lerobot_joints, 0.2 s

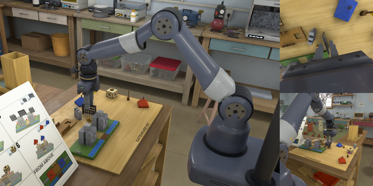R joints -3 53 60 0 67 -2, 630 28 61, 0 0 -100, 9 -100 0, 23. Torso joints 487. Base. Camera 119 879 622, 29 -85 -45, -93 -35 7
{"j1.pos": -2.9, "j2.pos": 53.0, "j3.pos": 60.2, "j4.pos": -0.2, "j5.pos": 66.7, "j6.pos": -2.0, "grip.pos": 21, "t1.pos": 486.9, "forward.pos": 0.0, "left.pos": 0.0, "turn_left.pos": 0.0}

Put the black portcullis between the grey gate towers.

{"j1.pos": -2.8, "j2.pos": 53.4, "j3.pos": 60.6, "j4.pos": 0.0, "j5.pos": 65.7, "j6.pos": -1.9, "grip.pos": 14, "t1.pos": 486.9, "forward.pos": 0.0, "left.pos": -0.1, "turn_left.pos": 0.0}
